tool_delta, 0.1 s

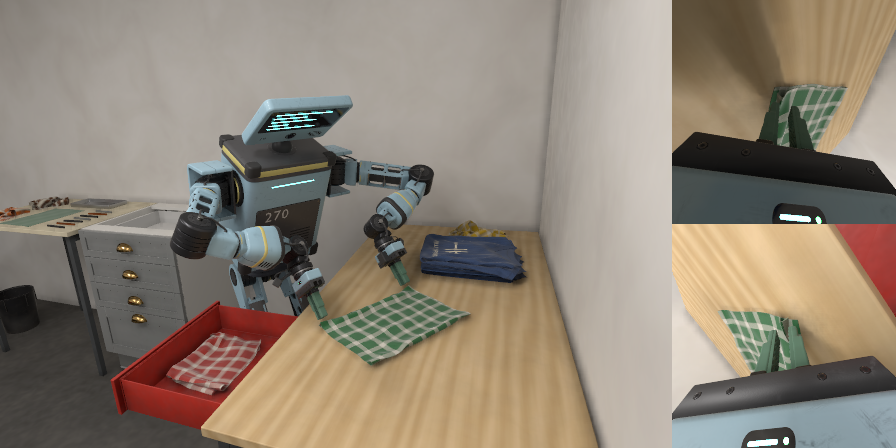R -72 592 1079, 38 77 -51, -47 63 62, 14. L 197 591 1279, 38 77 -51, 46 -64 -62, 14. Base. Camera 1448, -1 29 96, 100 5 0

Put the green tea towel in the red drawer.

R500502488 L500498488500500500500 B500500500
